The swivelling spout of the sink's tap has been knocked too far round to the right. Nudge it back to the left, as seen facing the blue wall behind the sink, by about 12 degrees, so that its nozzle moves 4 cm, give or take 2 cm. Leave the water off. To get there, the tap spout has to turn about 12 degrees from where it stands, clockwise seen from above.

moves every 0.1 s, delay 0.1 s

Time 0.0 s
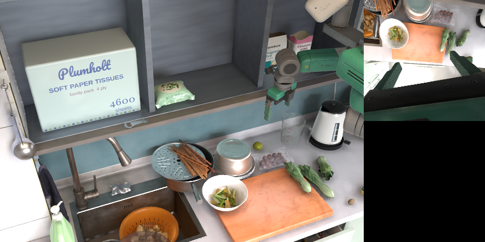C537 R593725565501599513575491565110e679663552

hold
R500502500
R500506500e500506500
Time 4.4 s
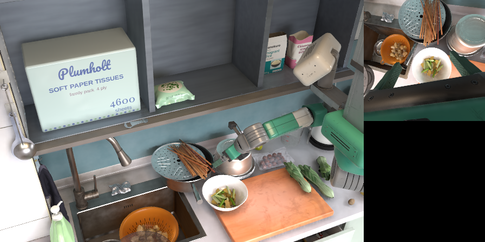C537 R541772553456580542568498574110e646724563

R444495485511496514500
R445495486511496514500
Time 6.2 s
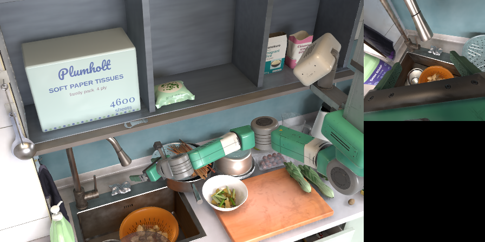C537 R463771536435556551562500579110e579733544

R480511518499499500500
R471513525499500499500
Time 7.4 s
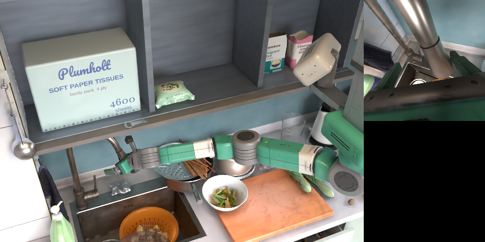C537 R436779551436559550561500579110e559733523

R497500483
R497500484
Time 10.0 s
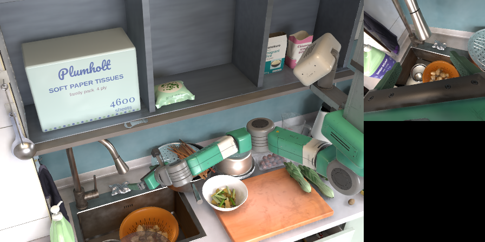C537 R463772525436558550561500579110e575732541

hold
hold
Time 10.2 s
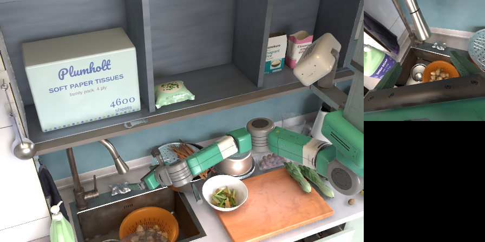C537 R463772525436558550561500579110e575732541

done
